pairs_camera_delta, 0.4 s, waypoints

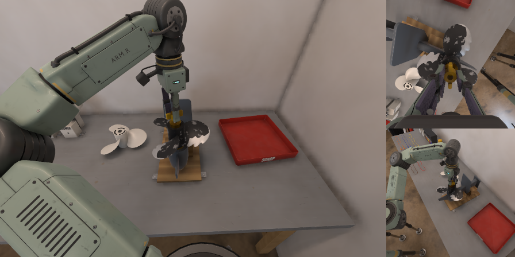R -59 -47 498, 0 75 66, 43 60 -68, 23. Base. Head 9 41. Camera 594, 0 -75 -66

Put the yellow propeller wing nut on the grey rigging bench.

position x=-5 y=-9 z=-13 grip=-10 | base forward=+0 left=+0 turn_left=+0.0 | head pan=-0.1 tilt=+0.0
